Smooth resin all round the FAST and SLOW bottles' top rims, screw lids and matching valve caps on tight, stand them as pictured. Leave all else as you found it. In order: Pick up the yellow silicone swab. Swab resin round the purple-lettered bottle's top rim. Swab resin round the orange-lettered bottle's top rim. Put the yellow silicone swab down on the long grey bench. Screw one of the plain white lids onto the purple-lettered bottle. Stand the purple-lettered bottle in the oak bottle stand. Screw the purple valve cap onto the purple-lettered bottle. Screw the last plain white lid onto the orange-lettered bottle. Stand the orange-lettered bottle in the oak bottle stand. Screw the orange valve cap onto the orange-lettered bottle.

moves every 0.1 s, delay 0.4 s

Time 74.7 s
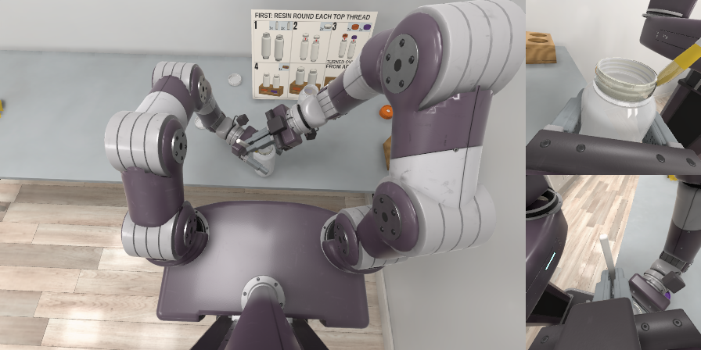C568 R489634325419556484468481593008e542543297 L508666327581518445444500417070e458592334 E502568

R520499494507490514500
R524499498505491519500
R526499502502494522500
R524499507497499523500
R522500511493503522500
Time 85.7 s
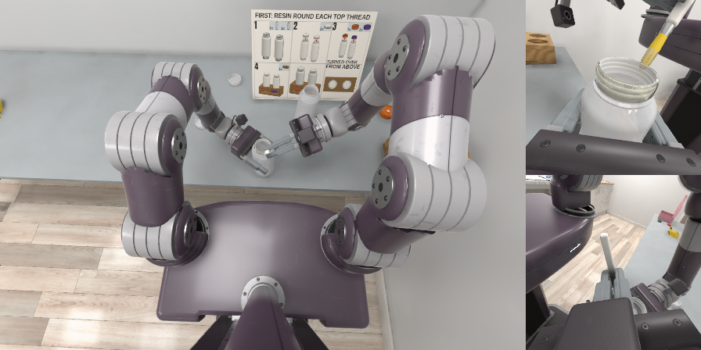C568 R500634320409528470460458582008e551555311 L507666327581518444443500418070e457592334 E502568

R490499510498507492500
R494499508500505496500
hold
hold
hold
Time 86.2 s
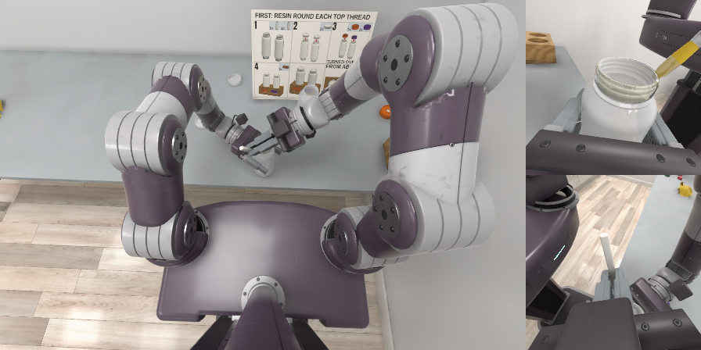C568 R490634322418553477459475588008e543545300 L507666327581518444443499418070e457592334 E502568

hold
hold
hold
hold
hold
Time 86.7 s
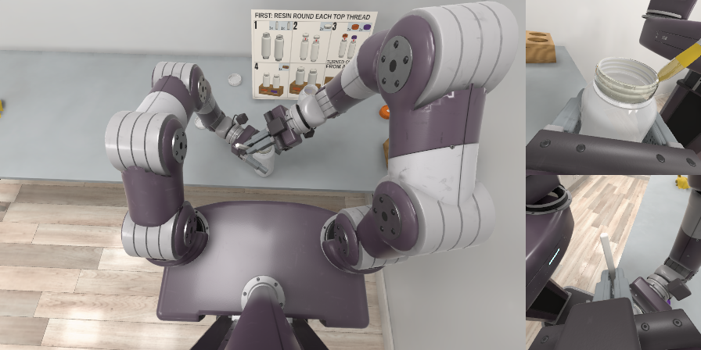C568 R488634324419555479462478590008e542544299 L507666327581518444443499418070e457592334 E502568

hold
R500498503502500500500
R499498507500503499500
R497498510499506498500
R496499511499507497500
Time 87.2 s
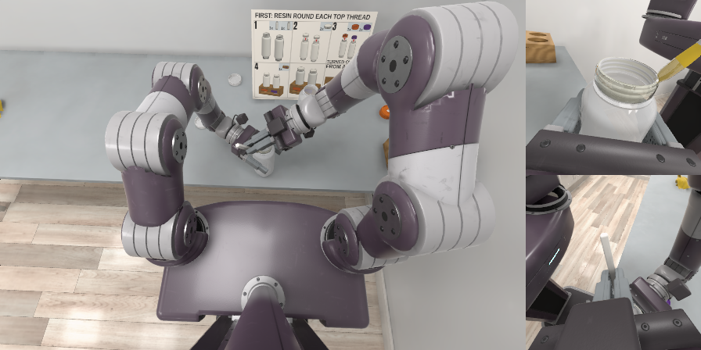C568 R488634324419555479462478590008e542544299 L507666327581518444443499418070e457592334 E502568

R496499511499507497500
R497499512499508497500
R497499512500508497500
R498499513500508497500
R498499513500509497500
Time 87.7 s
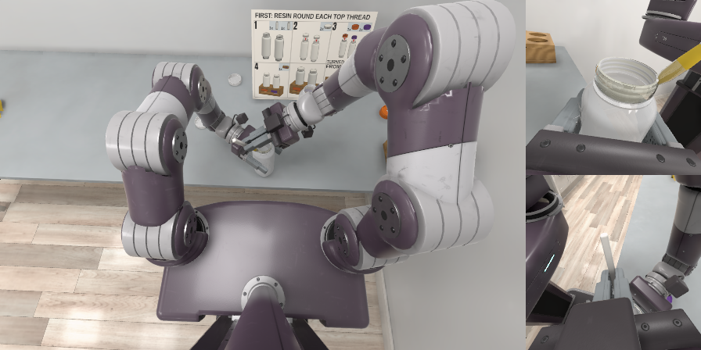C568 R487634326420557482468485594008e541544299 L507666328581517444443498418070e458593334 E502568

R499499512499509497500
R500499512499509497500
R501499513500509497500
R502499514500509498500
R503498514500509498500
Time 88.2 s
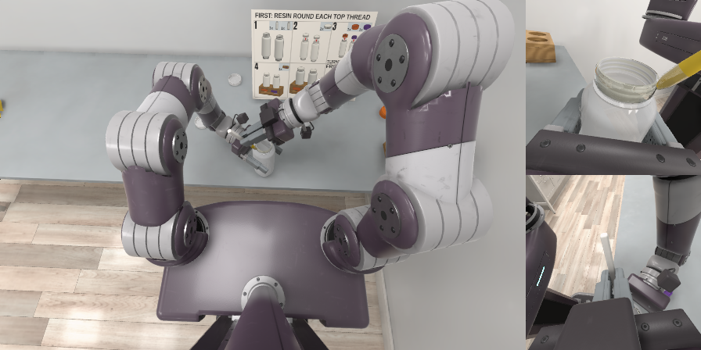C568 R485634330420559487480494598008e540543299 L508666328581518444443498418070e458592334 E502568

R504499512499509498500
R503499509500507498500
R502499506502505497500
R502499505503503497500
hold
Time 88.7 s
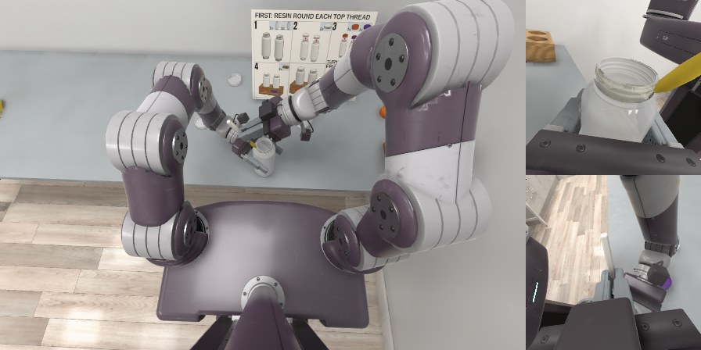C568 R484634334420559496498505600008e540543299 L508666328581518444443497418070e458592334 E502568

hold
hold
hold
hold
hold
